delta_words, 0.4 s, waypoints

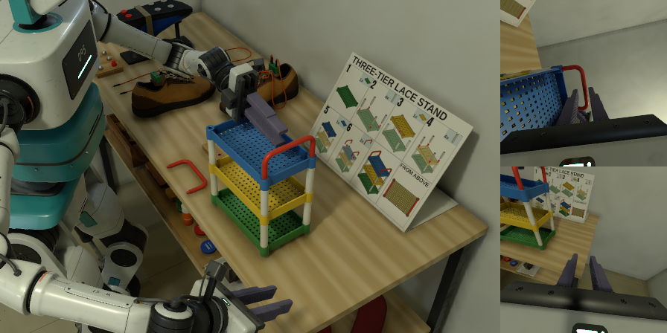R 41 817 597, 64 53 57, 67 0 -75, 30. L 54 674 906, 55 21 -81, 12 -98 -18, 26. Camera 979, -1 64 77, 100 1 0

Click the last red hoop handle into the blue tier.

R right 3 away 3 L right 2 down 1 away 2 tipaway 0
